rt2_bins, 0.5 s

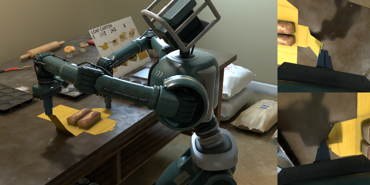R 350 -341 13, -4 -8 -100, 52 85 -9, 0. L 547 -8 132, 1 1 -100, 52 86 1, 1. Base. Camera 142 1537 851, 3 -93 -38, -100 -4 0

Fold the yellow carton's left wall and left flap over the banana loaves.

0 128 128 128 128 128 128 255 118 111 130 128 128 129 99 128 128 128
